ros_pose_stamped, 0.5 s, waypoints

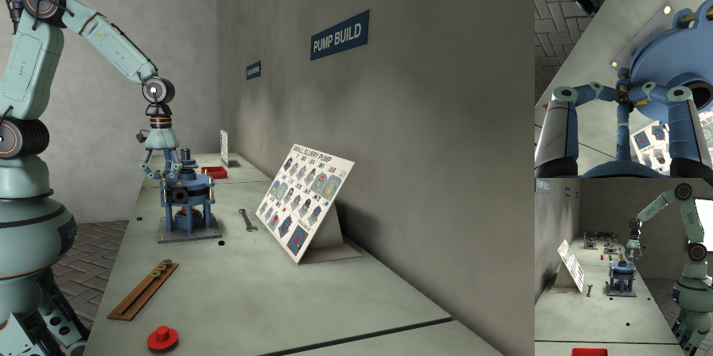R 385 -99 1041, 1 1 -100, 96 27 1, 19, tips 0 -19 132, 15 7 132, -15 7 133. Base. Camera 412 -1109 1258, 27 94 -22, 96 -27 1
pose: {position: {x: 0.3848, y: -0.0994, z: 1.0406}, orientation: {x: 0.605, y: 0.796, z: 0.004, w: 0.000}}
gripper: {position: 0.0189}
thumb: {thumb_x: 0.0000, thumb_y: -0.0189, thumb_z: 0.1323}
index: {index_x: 0.0149, index_y: 0.0073, index_z: 0.1323}
middle: {middle_x: -0.0152, middle_y: 0.0073, middle_z: 0.1326}
base: {forward: 0.0000, left: 0.0000, turn_left: 0.000}

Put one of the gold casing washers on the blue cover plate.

pose: {position: {x: 0.3848, y: -0.0994, z: 1.0371}, orientation: {x: 0.605, y: 0.797, z: 0.004, w: 0.001}}
gripper: {position: 0.0040}
thumb: {thumb_x: 0.0000, thumb_y: -0.0103, thumb_z: 0.1274}
index: {index_x: 0.0060, index_y: 0.0012, index_z: 0.1261}
middle: {middle_x: -0.0053, middle_y: 0.0003, middle_z: 0.1254}
base: {forward: 0.0000, left: 0.0002, turn_left: 0.000}
